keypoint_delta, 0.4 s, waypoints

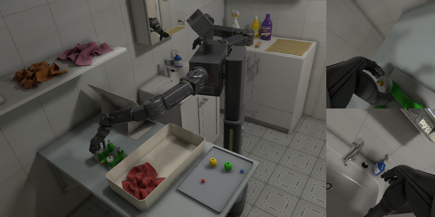R 185 831 2046, 0 100 0, -67 0 74, 81, tips 13 -10 103, 18 89 104, 3 90 105, -11 90 102, -24 88 86. L -470 974 1111, 2 100 1, 89 -2 45, 41, tips 13 -12 105, 20 -66 106, 6 -66 105, -8 -34 52, -18 -33 47. Base. Camera 1038, -6 55 83, 99 11 0

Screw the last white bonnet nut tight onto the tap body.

R500500501499501499499501499t500500500 L499499501465502526531500467t500500500i500500500m500500500r500500502l500500502
